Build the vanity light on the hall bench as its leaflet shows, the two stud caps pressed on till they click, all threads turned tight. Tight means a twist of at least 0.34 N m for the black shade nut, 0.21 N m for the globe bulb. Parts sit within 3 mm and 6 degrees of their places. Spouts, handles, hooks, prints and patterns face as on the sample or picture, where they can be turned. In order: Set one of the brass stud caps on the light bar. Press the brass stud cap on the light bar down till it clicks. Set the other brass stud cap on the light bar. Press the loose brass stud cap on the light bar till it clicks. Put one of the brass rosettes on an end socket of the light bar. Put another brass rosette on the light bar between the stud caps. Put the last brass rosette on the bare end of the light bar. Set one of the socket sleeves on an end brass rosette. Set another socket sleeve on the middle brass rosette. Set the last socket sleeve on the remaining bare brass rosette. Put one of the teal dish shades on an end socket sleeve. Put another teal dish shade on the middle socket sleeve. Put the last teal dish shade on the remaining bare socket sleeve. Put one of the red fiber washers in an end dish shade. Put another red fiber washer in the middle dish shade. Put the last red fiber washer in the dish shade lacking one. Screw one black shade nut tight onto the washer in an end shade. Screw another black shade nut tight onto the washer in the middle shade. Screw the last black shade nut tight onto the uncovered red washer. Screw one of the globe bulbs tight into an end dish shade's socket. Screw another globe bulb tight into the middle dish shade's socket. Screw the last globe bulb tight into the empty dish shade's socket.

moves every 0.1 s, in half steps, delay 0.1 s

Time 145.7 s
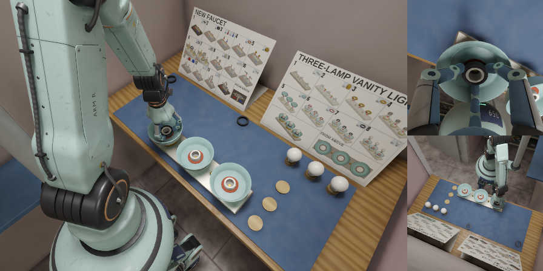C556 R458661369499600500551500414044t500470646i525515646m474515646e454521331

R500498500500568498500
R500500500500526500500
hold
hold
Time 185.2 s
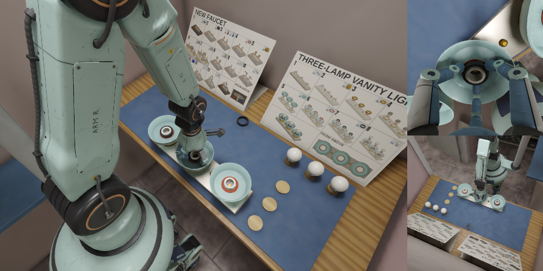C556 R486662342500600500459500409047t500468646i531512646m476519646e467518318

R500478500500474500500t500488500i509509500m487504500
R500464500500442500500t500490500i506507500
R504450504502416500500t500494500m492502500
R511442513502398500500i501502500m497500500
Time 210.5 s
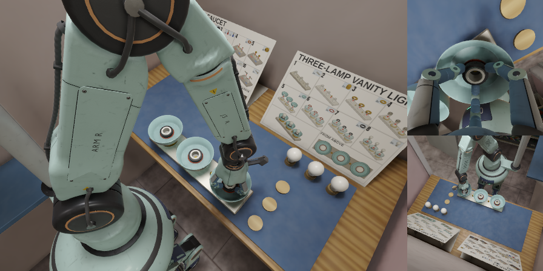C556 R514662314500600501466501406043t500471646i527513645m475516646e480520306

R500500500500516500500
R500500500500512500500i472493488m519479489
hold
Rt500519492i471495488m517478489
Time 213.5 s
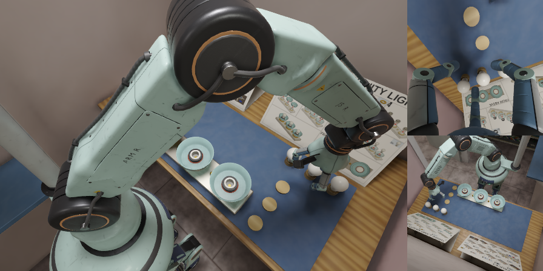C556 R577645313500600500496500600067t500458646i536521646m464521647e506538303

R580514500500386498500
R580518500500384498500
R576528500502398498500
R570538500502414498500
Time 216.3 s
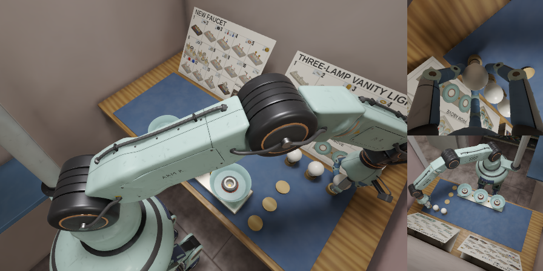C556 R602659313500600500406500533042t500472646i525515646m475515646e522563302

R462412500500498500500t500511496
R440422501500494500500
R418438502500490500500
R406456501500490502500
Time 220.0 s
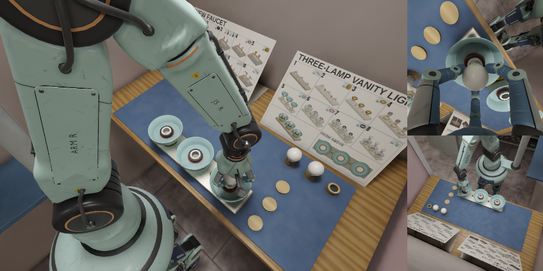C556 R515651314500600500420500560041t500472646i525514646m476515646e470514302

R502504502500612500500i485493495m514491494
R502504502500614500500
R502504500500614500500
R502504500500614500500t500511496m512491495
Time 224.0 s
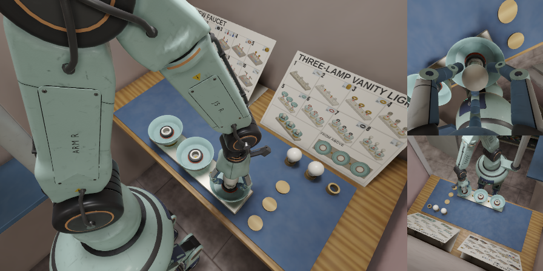C556 R514651314500600500497500400052t500466646i530517646m470517647e470515302

R500500500502386500500
R500500500502384500500
R500500500500384500500
R500500500500386500500
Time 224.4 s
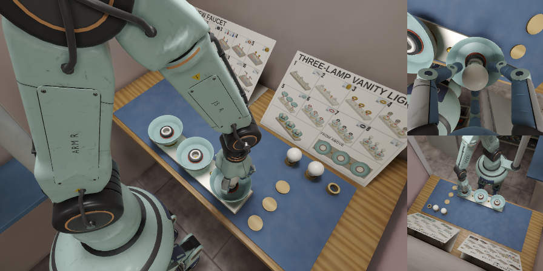C556 R514651314500600500574500432054t500465646i530517646m470518647e470515302

R500500500500384500500
R502500500502386500500
R500500500502384500500
R500500500500384500500
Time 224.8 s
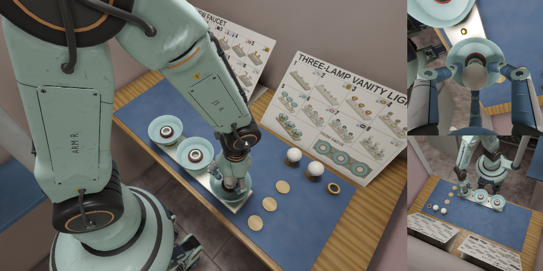C556 R515651314500600501599500511054t500465646i530517646m470518647e470515302

R500500500500384500500
R500500500500386500500
R500500500500384500500
R500500500500386500500
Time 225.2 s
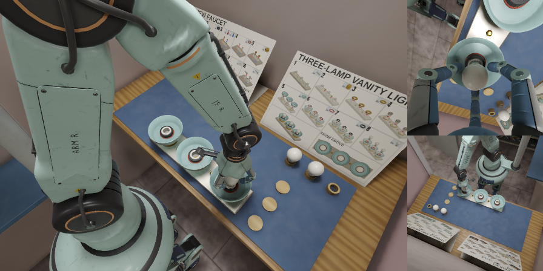C556 R515651314500600500556500583054t500465646i530517646m470518647e470515302

R500500500502384500500
R500500500502384500500
R500500500500384500500
R500500500500384500500
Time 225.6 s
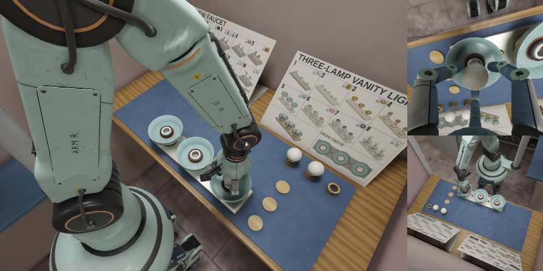C556 R515651314500600500473500596054t500465646i530517646m470518647e470515302

R500500500500392500500
R500500500500432500500
R500500500500476500500
hold
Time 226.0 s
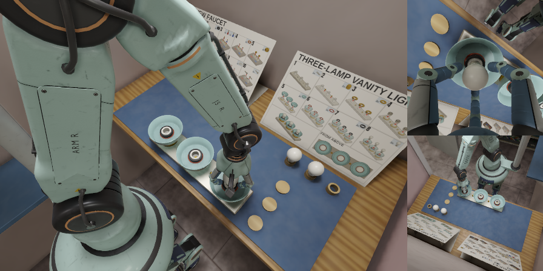C556 R514651314500600500422500562054t500465646i530517646m470518647e470515302

hold
R500500500500504500500t500504500i496498500m504497500
R500500500500506500500
R500500500500510500500m504497500
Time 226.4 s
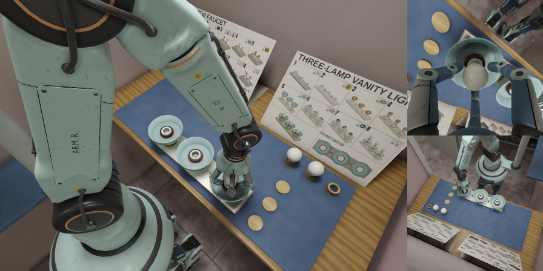C556 R515651314500600500423500563050t500467646i529517646m471517647e470515302

R500500500500522500500t500504500i496498500m504498500
R500500500500556500500i496498500m504498500
R500502500500594500500t500499500i500500501m501500500
R500502500500610500500t500503499i494497498m506496498
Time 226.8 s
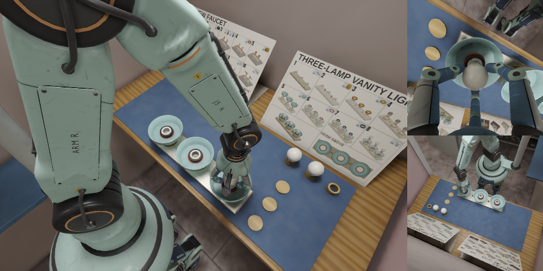C556 R515651314500600500445500584044t500470646i527515647m474515647e470515302

R500500500498614500500t500508497i488494495m511492495
R500500500498614500500t500512496i485492493m515490493
R500500500500616500500
R500498500500616500500
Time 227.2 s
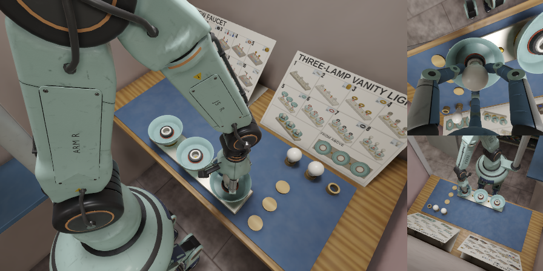C556 R515652314500600500527500596041t500471646i525514646m476514646e471515303

R500498500500614500500i486493495
R500498500500614500500
R500498500500614500500
R500498500498614500500
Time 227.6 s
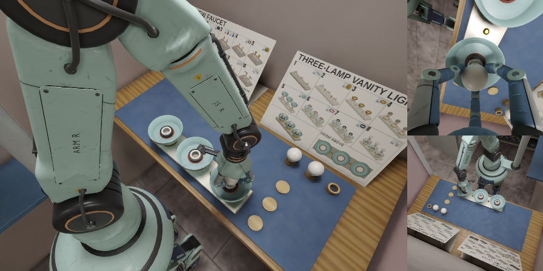C556 R515652314500600500590500543041t500471646i525513646m476514646e471515303

R500498500498614500500
R500498500500614500500
R500498500500616500500
R500498500500616500500
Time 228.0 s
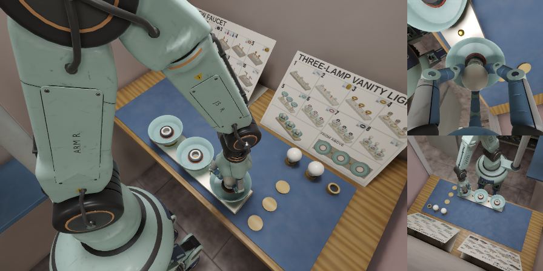C556 R515652314500600500592500460041t500471646i525513646m476514646e471515303

R500498500500612500500
R500498500498614500500
R500498502498616500500
R500498502500616500500
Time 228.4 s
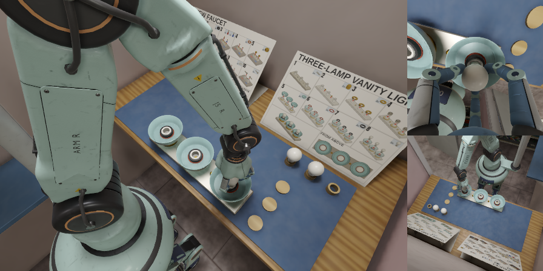C556 R514652314500600500531500405041t500471646i525513646m476514646e471515303

R500498500500614500500
R500498500498614500500
R500498500498614500500
R500498500500614500500
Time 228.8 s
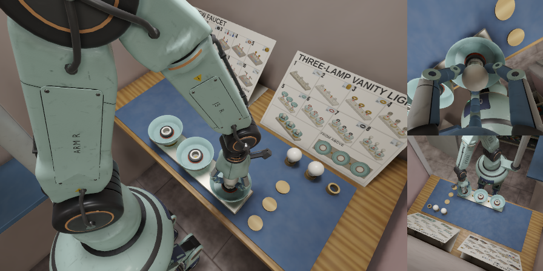C556 R514652314500600500448500414041t500471646i525514646m476515646e471515303

R502498500500606500500
R502498500500568500500
hold
R500496500
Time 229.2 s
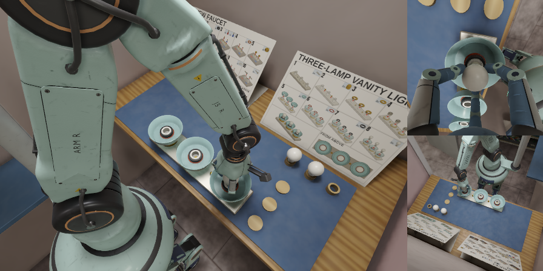C556 R514652314500600500408501460041t500471646i525514646m476515646e471515303

hold
Rt500508497i490495496m511493495
R500496500500498502500t500503499i496498499m504498499
R500498500500488502500t500499500i501500500m499501500
R500498500500448500500t500497500i503501500m497502500
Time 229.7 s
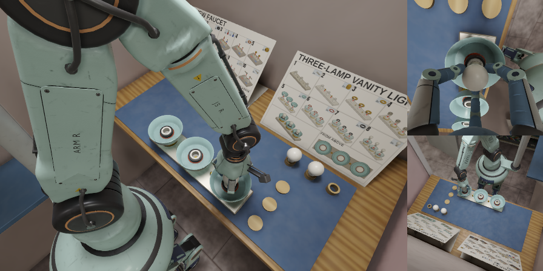C556 R515652314500600500409500459042t500471646i525515646m475515647e471515303

R500498500500406500500t500495500i504502500m497502500
R500498500500388500500
R500500500502386500500t500498500m497501500
R500500500502386500500t500499500i502501500
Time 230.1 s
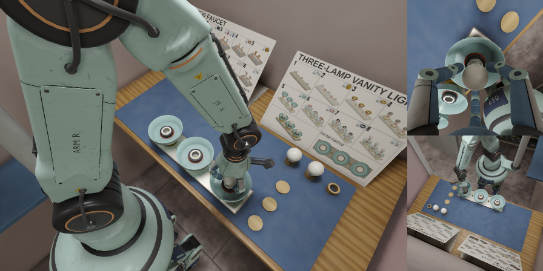C556 R515652314500600500455500411051t500466646i529516646m472517647e471515303

R500500500500384500500
R500500500500384500500t500499501i501501500
R500500500502384500500m499500500
R500500500502384500500
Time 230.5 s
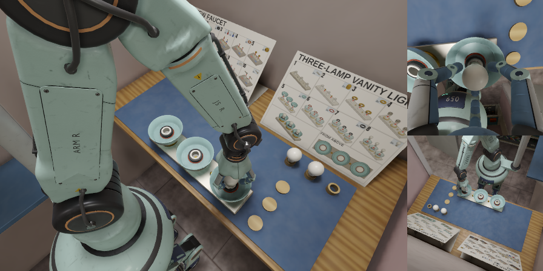C556 R515652314500600500539500408054t500465646i531517647m470517647e471515303

R500500500500384500500
R500500500500384500500
R500500500502384500500
R500500500502384500500
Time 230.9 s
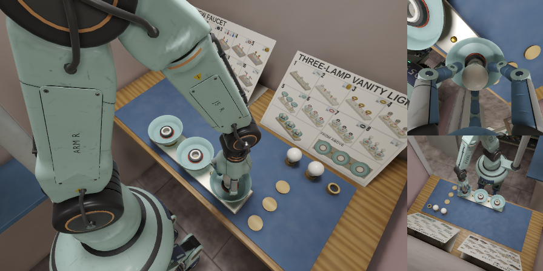C556 R515652314500600500595500469054t500465647i531518647m470517647e471515303

R500500500500384500500
R500500500500384500500
R500500500500384500500
R500500500500382500500
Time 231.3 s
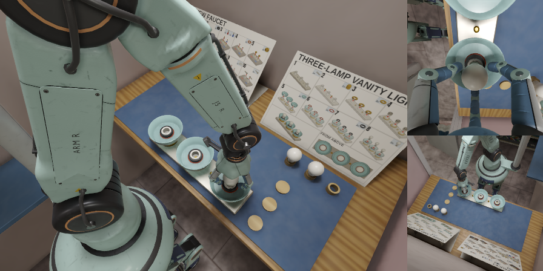C556 R515652314500600500585500552054t500465647i531518647m469517647e471515303

R500500500500382500500
R500500500500384500500
R500500500502384500500
R500500500502386500500
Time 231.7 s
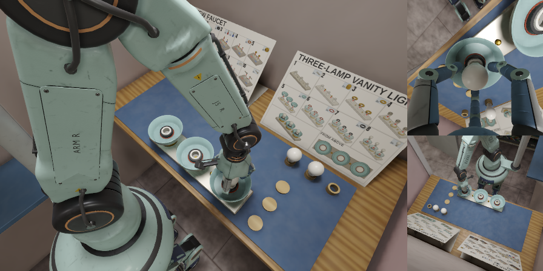C556 R515652314500600500514500599054t500465647i531518647m469517647e471515303

R500500500500386500500
R500500500500386500500
R500500500500390500500
R500500500500432500500
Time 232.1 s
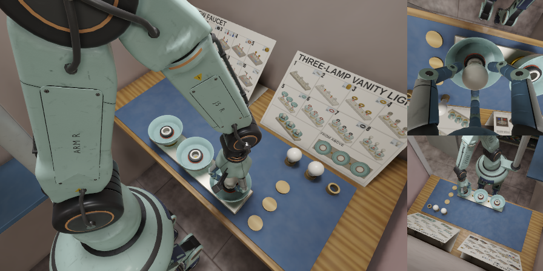C556 R515652314500600500435500576054t500465647i531518647m469517647e471515303

R500500500500476500500
hold
hold
R500500500500504500500t500506500i496498500m504498500
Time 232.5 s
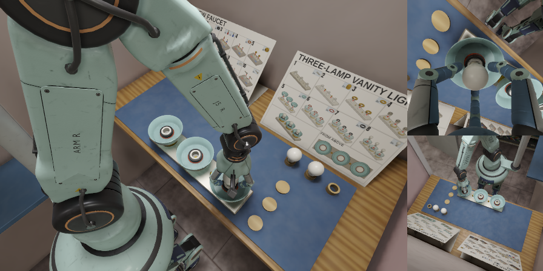C556 R515652314500600500421500561054t500465647i531518647m469517647e471515303

R500500500500508500500
R500500500500512500500t500506500i496498500m504498500
R500500500500520500500t500506500i496498500m504498500
R500500500500556500500t500501500i496497500m504498500
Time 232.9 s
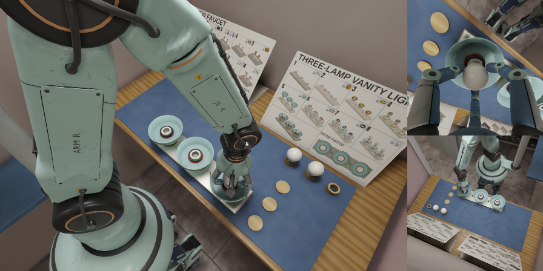C556 R515652314500600500425500566045t500470647i527516647m473515647e471515303

R500500500500594500500i500500499m504497500
R500500500500612500500t500505498i495498498m504497498
R500500500498616500500t500511496i489495496m509494496
R498500500498616500500t500516495i484492494m514492494
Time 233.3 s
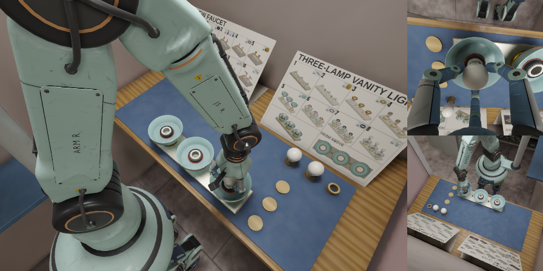C556 R515652314500600500484500599043t500471647i527515646m475515647e471515303

R500500500500614500500t500515495i484491494m514491494
R500500500500614500500
R500498502500616500500
R500498502500616500500
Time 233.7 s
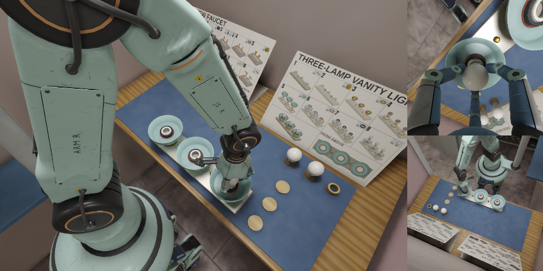C556 R515652314500600500564500577041t500472647i525515646m476514646e471515303

R500498502500616500500
R500498502498614500500
R502498500498614500500
R502498500500614500500
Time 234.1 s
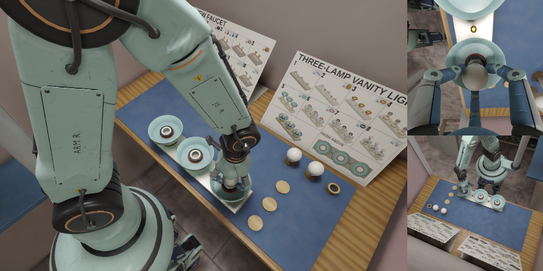C556 R514652314500600500600500502041t500472647i525515646m475514646e471515303

R502498500500614500500
R502498500500614500500
R502498500500614500500
R502498500498614500500
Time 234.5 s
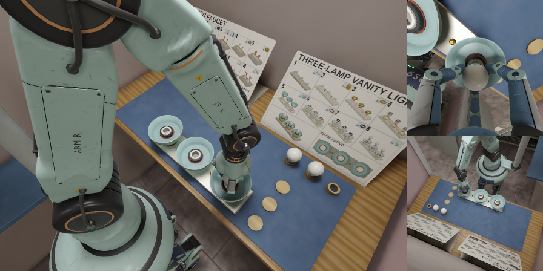C556 R514652314500600500567500426041t500472647i525514646m475514646e471515303

R502498500498616500500
R502498500500616500500
R502498500500616500500
R502498500498616500500
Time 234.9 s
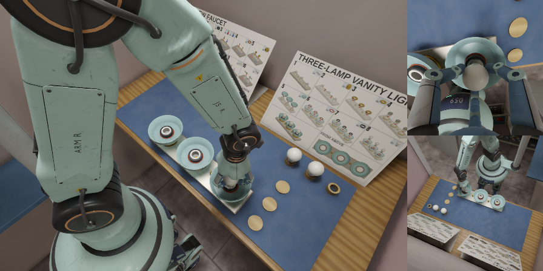C556 R514653314500600501489501401041t500472647i525515646m475514646e472515303

R500498500498616500500
R500498498500616500500
R500498498500608500500
R500498500498568500500i486490494m515492493
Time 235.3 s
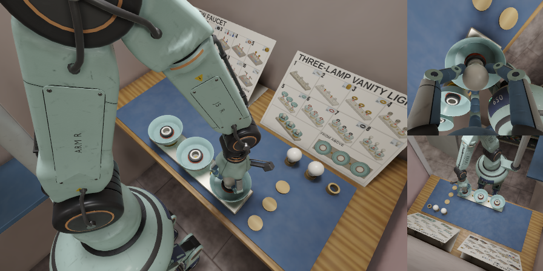C556 R515653314500600501418500443041t500472647i525515646m475514646e472515303

R500498500500524500500
hold
R500498498
Rt500510497i489493496m511493496
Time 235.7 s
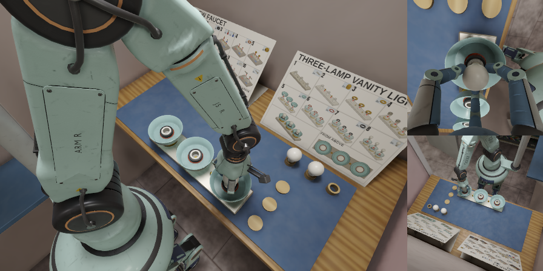C556 R515653314500600501408501461041t500472647i525514646m476515646e472515303

R500498498500496500500t500503499i496497499m504498499
R500498498500486500500t500499500i501500500m499501500
R500498500500448500500t500497500i503501500m498502500
R500498500500408500500t500495500i505502500m497503500
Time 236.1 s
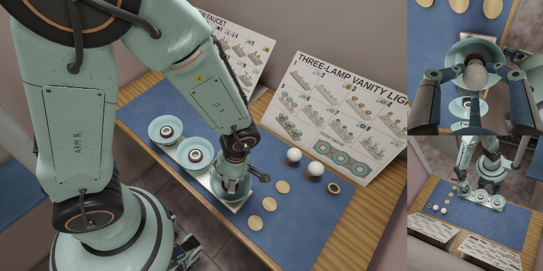C556 R515653314500600500412501452044t500471647i526516647m473515647e471515303

R500500500500390500500t500493500i506503500m495504500
R500500500500384500500i503502500m496502500
R500500500500382500500t500498499m498501500
R500500500502384500500
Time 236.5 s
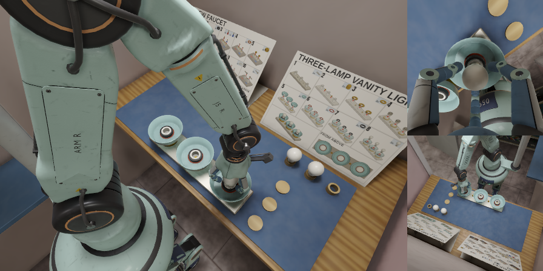C556 R515652314500600500475500403056t500464647i531518647m469518647e471515303

R500500500502384500500
R500500500500384500500
R500500500500382500500
R500500500500382500500
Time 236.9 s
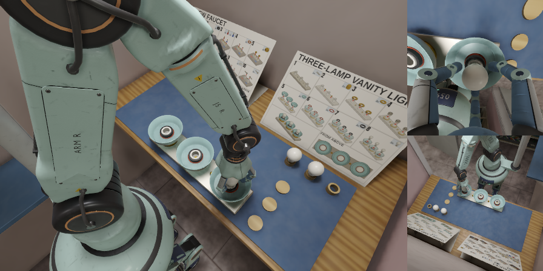C556 R515652314500600500557500418056t500464646i531518647m469518647e471515303

R500500500500382500500
R500500500500382500500
R500500500502384500500
R500500500502384502500
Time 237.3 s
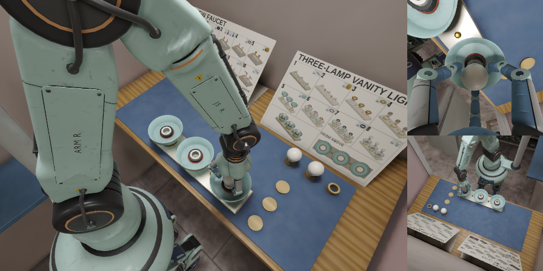C556 R515652314500600500600500491056t500464646i531518647m469518647e471515303

R500500500500384500500
R500500500500384500500
R500500500500384500500
R500500500500384500500
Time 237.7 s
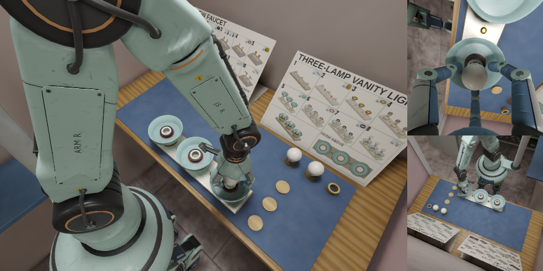C556 R515652314500600500571500570056t500464646i531518647m469518647e471515303

R500500500500384500500
R500500500502382500500
R500500500502384500500
R500500500500384500500
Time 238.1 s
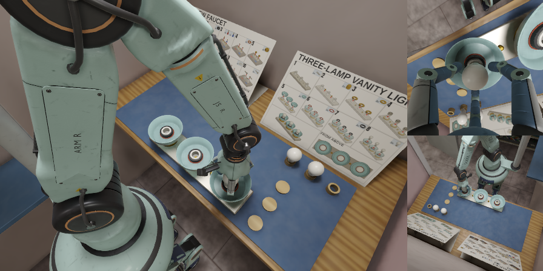C556 R515652314500600501492499600056t500464646i531518647m469518647e471515303

R500500500500384500500
R500500500500392500500
R500500500500434500500
R500500500500476500500
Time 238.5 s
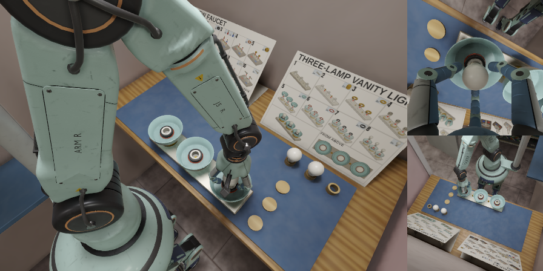C556 R515652314500600500423500564056t500464646i531518647m469518647e472515303

hold
hold
R500500500500504500500t500504500i496498500m505497500
R500500500500508500500
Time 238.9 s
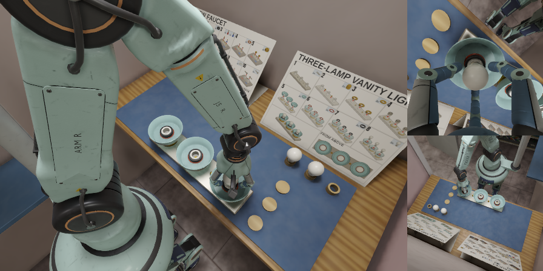C556 R515652314500600500420500560055t500464646i531518647m469518647e472515303

R500500500500512500500t500504500i496498500m505497500
R500500500500520500500t500504500i496497500m504497500
R500500500500550500500t500504500i496497500
R500500500500584500500t500504499i494497498m507496497
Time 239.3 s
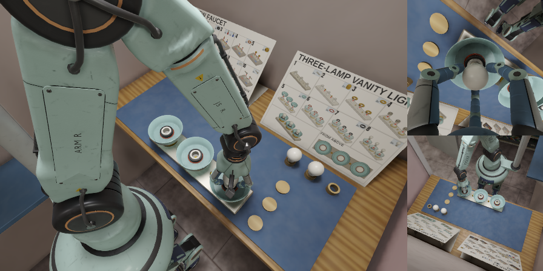C556 R515652314500600500429500571045t500470646i527515647m474515647e472515303

R500500500500598500500t500512495i483491492m518489491
R500500500500602500500t500520491i474486486m526484485
R500500500498602500500t500519492i475488488m524486487
R498498500498602500500
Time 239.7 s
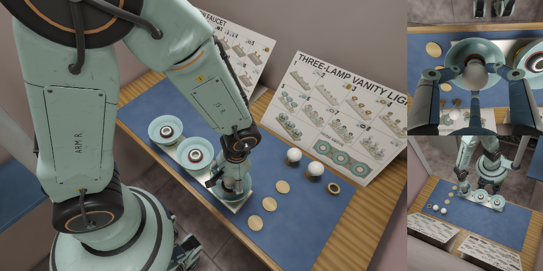C556 R515653314500600500494500600040t500471646i525514646m476514646e472515303

R498498500500602500500i475487487m524486487
R500498500500602500500
R500498500500602500500
R500498500500602500500
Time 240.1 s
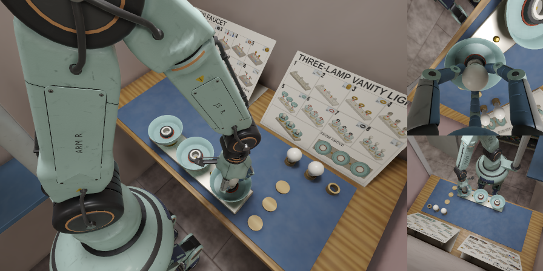C556 R515653314500600500564500577040t500471646i525514646m476514646e472515303

R500498500500604500500
R500498500498598500500
R500498500498584500500
R500498500500570500500
